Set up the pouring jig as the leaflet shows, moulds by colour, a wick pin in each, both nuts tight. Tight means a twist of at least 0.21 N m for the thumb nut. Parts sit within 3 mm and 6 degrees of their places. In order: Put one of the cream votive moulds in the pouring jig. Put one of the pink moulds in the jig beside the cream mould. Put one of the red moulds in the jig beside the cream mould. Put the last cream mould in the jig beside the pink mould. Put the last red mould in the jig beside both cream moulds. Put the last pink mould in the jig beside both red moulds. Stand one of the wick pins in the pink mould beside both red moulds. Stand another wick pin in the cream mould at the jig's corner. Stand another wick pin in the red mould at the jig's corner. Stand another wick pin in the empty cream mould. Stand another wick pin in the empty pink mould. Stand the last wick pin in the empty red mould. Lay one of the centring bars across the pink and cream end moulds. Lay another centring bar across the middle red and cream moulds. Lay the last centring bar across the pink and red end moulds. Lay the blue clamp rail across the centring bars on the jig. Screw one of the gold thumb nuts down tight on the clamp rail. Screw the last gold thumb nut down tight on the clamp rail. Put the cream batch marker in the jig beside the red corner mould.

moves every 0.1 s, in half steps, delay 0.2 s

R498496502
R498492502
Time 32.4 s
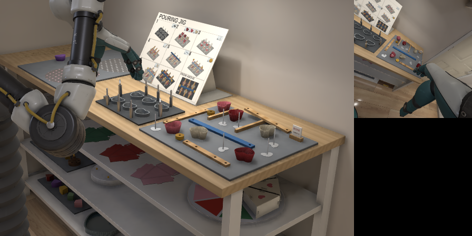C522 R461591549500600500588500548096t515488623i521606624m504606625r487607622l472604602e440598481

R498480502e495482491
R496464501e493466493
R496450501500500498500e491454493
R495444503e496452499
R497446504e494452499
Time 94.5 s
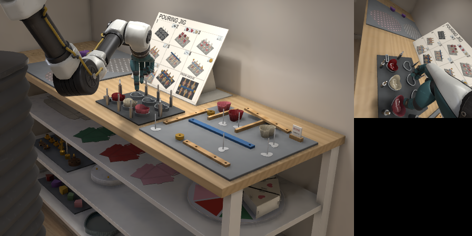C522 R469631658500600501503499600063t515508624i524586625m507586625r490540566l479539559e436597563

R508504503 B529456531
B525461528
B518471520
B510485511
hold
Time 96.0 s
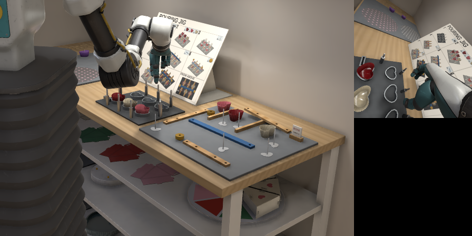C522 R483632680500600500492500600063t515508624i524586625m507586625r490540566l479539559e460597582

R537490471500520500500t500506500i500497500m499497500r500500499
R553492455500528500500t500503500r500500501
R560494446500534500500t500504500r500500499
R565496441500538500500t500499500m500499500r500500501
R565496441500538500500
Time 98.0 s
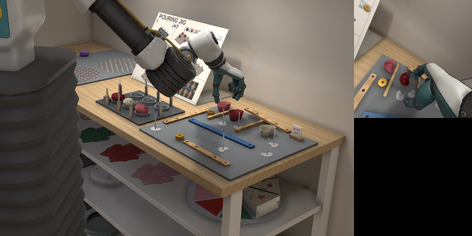C522 R545633629500600501589500546057t515511624i524583625m506583625r490540566l479539559e496584541

R567512445498538500500
R565514445500538498500
R562514446500536498500
R556516449500532500500
R548514459498528500500
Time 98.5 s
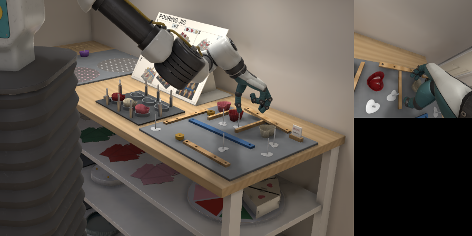C522 R563638615500600501599500513057t515511624i524583625m506583625r490540566l479539559e501579538

R535514469498522500500
R523514481500514498500
R510508489500508498500
R501502496
hold
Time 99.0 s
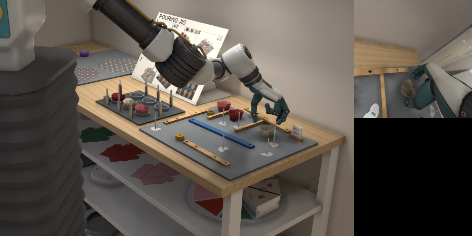C522 R573642606500600501600500494057t515511624i524583625m506583625r490540566l479539559e502578541

R498496500
hold
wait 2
R499508504
R501522504498498500500
R499526504
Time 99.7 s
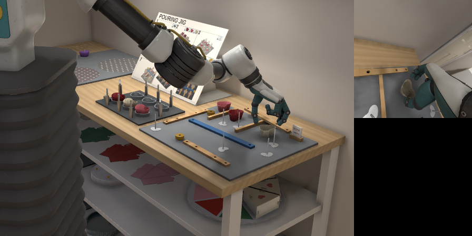C522 R573643606500600500600500493057t515511624i524583625m506583625r490540566l479539559e501579542

R498518502
R498508502
hold
hold
hold
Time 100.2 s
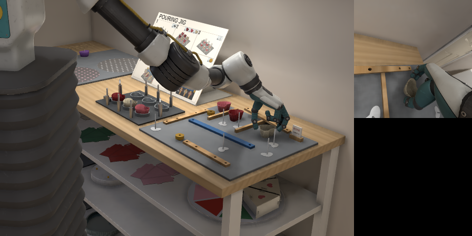C522 R574648607500600499600500494057t515511624i524583625m506583625r490540566l479539559e498582546

Rt500505500i500495500m500495500
hold
Rt500505500i500495500m500495500
Rt500504500i500495500m500495500
Rt500504500i500495500m500495500
Rt500499500i500499500m500495500
Rt500501500i500499500m501500500
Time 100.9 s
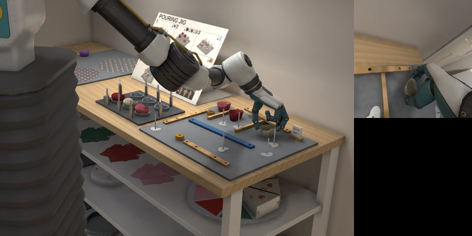C522 R574648607500600499600500494046t515516624i524577626m506577625r490540566l479539559e498583546

Rt500506499i499497499m500499499r500500499
Rt501512499i499494499m500497499r500500497l500501498
Rt501513498i499494499m500495499l501500497
Rr500500497l501500497
Rt501512498i499493499m500494499r500500497l501501498
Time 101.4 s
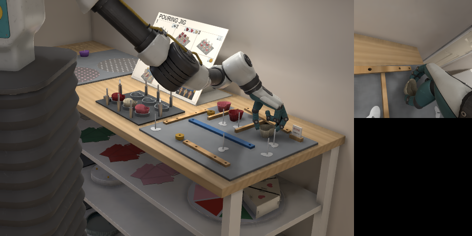C522 R574648607500600499600500494043t515517624i524575625m506575625r490540565l479539558e498583546

Rr500500497l501500498
Rm500493498r500500497l500500498
hold
R498494500r500500497l500500498
R498484498
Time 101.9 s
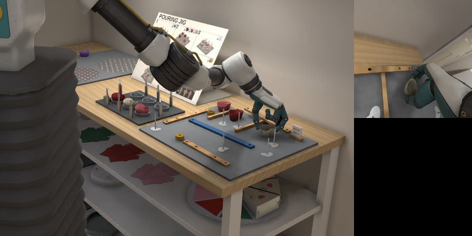C522 R574648607500600499600500494042t515518624i524575625m506575625r490540560l479539554e498583546

R496472499500498500500
R480462509500492500500m500494499r500501498l500501499
R463454521500484500500
R443442534500472500500
R431436543500466500500t500512498r499501499l500501499
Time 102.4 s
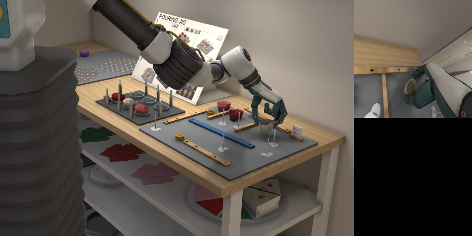C522 R572643608501600499600499497042t515518624i524575625m506574625r490540557l479540552e500580543

R422440547500462502500
R422450547500462502500
R420468549500462502500r500502499l500501500
R422484549498462500500
R422494549500462500500
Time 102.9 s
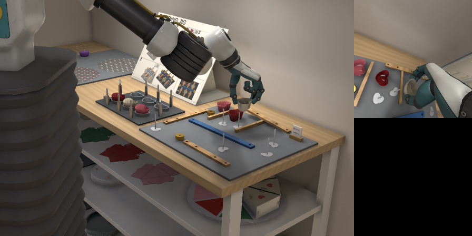C522 R554629619501600500596499528042t515518624i524575625m506574625r490541556l478541551e505573534

R422494549500462500500
R420496547500462500500
R422498547500462500500
R422500549500460500500
R422500549500462500500
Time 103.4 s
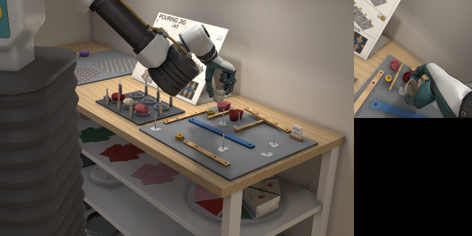C522 R534628631502600499581499558042t515518624i524575625m506574625r490543556l478542551e498582537

R420500547500462500500
R420500547500462500500
R422502547500462500500
R422504547500462500500
R422504547500462500500
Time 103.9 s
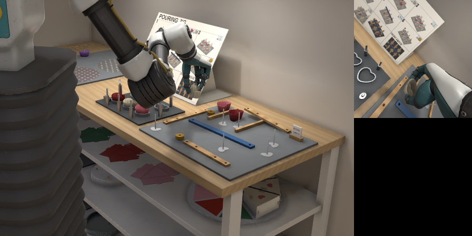C522 R516629642502600499560499580042t515518624i524575625m506574625r490543556l478542551e484594545

R420506547500462500500
R422510547500462498500
R427516544502464498500
R443534534502472500500
R460552523500482500500
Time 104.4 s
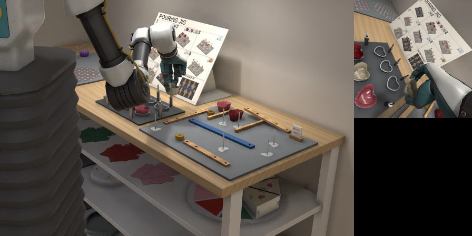C522 R495632655504600500527499596042t515518624i524575625m506574625r490543556l478542551e469602556

R478550513500490500500
R487538506500494500500
R494520501
hold
hold
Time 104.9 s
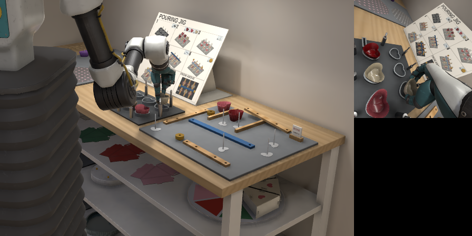C522 R487643660503600500514500599042t515518624i524575625m506574625r490543556l478542551e460604561

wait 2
R498508500500502498500
R496518501501502496500
R496524501
R496520499
R498512500
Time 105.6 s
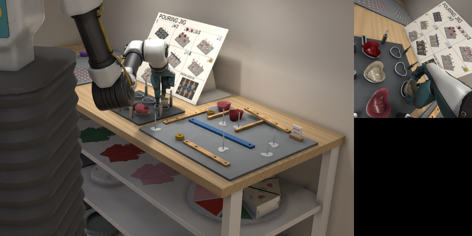C522 R487645660504600500515499599042t515518624i524575625m506574625r490543556l478542551e458605561

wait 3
Rt501506499i500497499m500497499
Rt500501500i500499500m500499500
Rt500498500i500502500m500502500
Rt500496500i500504500m500504500
Rt500494500i500508500m500508500r500499502l500499501
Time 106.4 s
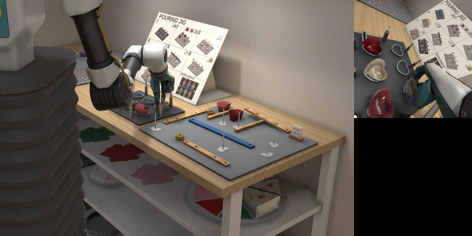C522 R487648660505600500515499599044t515517624i524575625m506575625r490543556l478542551e457605561

Rm500507500r500497503l501498505
Rt500497500i500504500r500498506l500499503
Rm500501500r500499504l501499505
R498488500l501499504
R498476500r500501504
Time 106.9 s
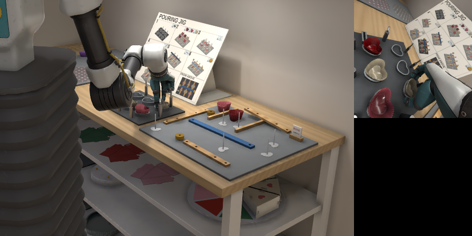C522 R487648660505600500515499599057t515511624i524583625m506583625r490540560l478540555e457605561

R500456498500502498500l500499502
R505440497500506500500r500500502l500500502
R517428492500514500500r500500502l500500501
R536428489500524500500r500499501
R551444483500532500500
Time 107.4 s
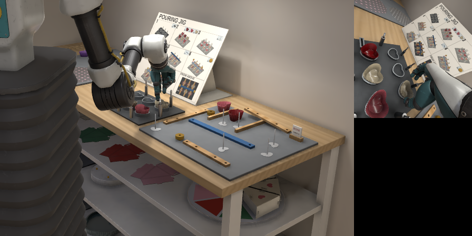C522 R488639660505600501518499598058t515510624i524583625m506583625r490541565l478539559e458604561

R557470480500538502500
R560490478500540502500
R562500479500540502500
R562504479500540500500
R559506480500540500500
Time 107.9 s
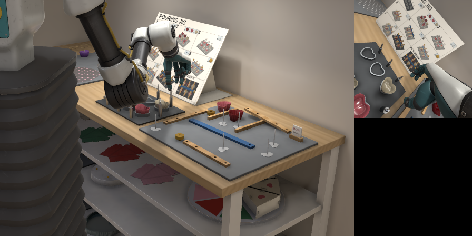C522 R502630655504600499547499588058t515510624i524583625m506583625r490540566l478539560e467602559

R559506480500540500500
R561506481500540500500
R562506479500540500500
R560506478500540500500
R560508478500540500500
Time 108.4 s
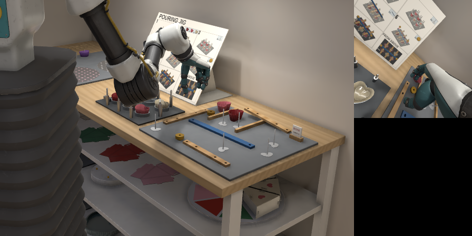C522 R518633650502600499575499566058t515510624i524583625m506583625r490540566l478539560e474599559

R559508480500540500500
R559508480502540498500
R559510480502540498500
R562512479500540500500
R560512478500540500500
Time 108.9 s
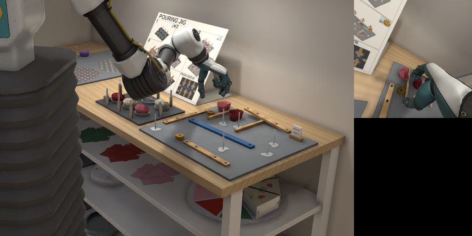C522 R533635646501600499592500539058t515510624i524583625m506583625r490540566l478539560e479596562

R553512479500536500500
R549512483502532498500
R538512485500526498500
R528516490500520498500
R515514494500512500500
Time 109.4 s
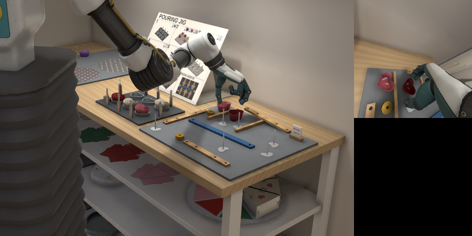C522 R549640640500600500600500504058t515510624i524583625m506583625r490540566l478539560e483592568

hold
hold
hold
R498496498
hold
hold
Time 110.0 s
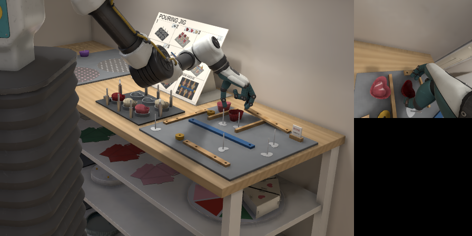C522 R552642639500600500600500497058t515510624i524583625m506583625r490540566l478539560e483590572

R498510498t500504500i499498500m500498500
R498522498t501508500i499496500m500496499r500500499l500500498
R498526498t500503500i500498500m500499500r500500501l501500500
R498520500t500499500r500500501
Rm500501500r500500501l500500501
hold
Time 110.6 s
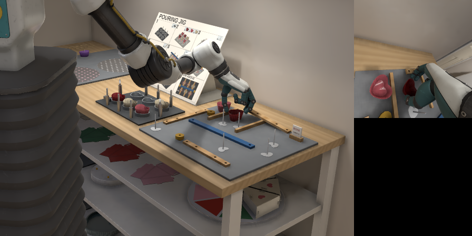C522 R553647639500600499600500497050t515515624i524580625m506580625r490540566l479539559e482591573

hold
R498496498
hold
Rt500505500i500495500m500496500
hold
Rt500505500i500495500m500496500
Rt500500501i500499500m500496500
Rt500499500m500496500
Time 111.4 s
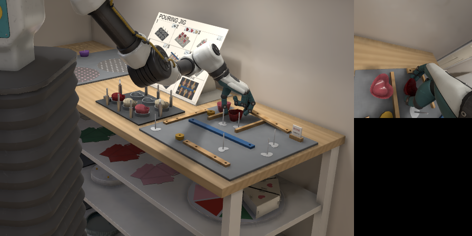C522 R553648639500600500600500497047t515516624i524577625m506578625r490540566l478539560e481591573

Rm500496500
Rm500496500
Rt500503500m501500500
Rt501508500i499497500m500499500r500500499l501500499
Rt501513498i499495499m500497499r500500497l501500497
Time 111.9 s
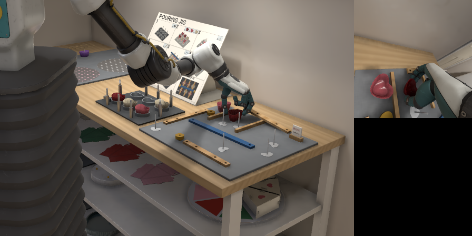C522 R553648639500600500600500497046t515514624i524577625m506573625r490540566l478539560e481591573

Rt501513498i499494499m500494498
Rt500513498i500492499m500493498r500500497l501500497
Rt500512498r500500497l501500497
Rr500500497
Rt501512498r500500497l500500498
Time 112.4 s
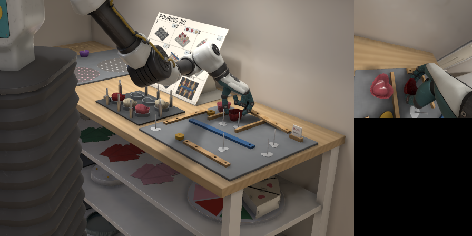C522 R553648639500600500600500497042t515518624i524576625m506574625r490540563l479539557e481591573

R498494500i499494499r500500497l500500498
R498484500
R494472499502498500500
R481460505500492500500t502512498r499501498l500501499
R464454513500482500500
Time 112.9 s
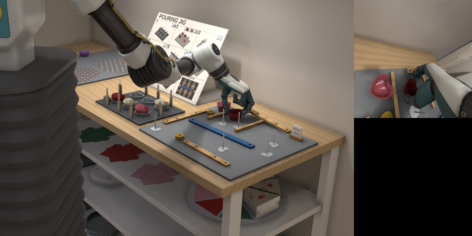C522 R553647639500600500600500497042t514518624i524575625m506573625r491540559l479539553e482591573

R446450524500472500500
R431454528500466500500r500501499l500501499
R424462534500462500500
R424470534500460500500
R424474534500460500500r500502499l500501499
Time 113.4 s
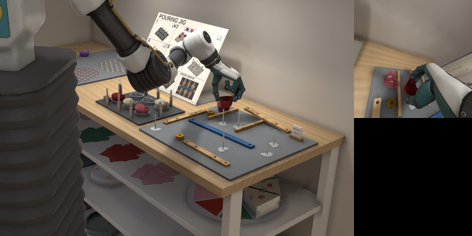C522 R543637644501600500599499515042t515518624i524575625m506573625r490541557l478540552e481593567

R424476534500460500500
R424476534500462500500
R424478534500462502500
R422478535500462502500
R424478535502460500500
